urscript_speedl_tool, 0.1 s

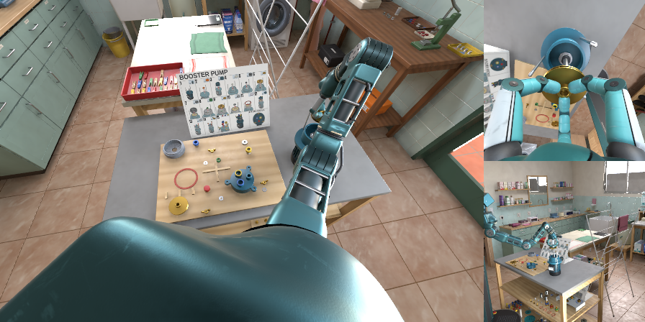R 278 450 477, -1 100 -1, 0 -1 -100, 16, tips 0 -16 135, 14 8 136, -15 9 136. Base. Head 34 57. Camera 737, 0 84 54, 100 0 0

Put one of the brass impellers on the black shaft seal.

speedl(in_tool([0.018, -0.010, 0.011, 0.00, 0.00, 0.00]), a=5)
rq_move(253)
set_thumb([0.000, 0.000, 0.000])
set_index([0.000, 0.000, 0.000])
set_middle([0.000, 0.000, 0.000])
set_base([0.000, 0.000, 0.00])
set_head([0.00, 0.00])
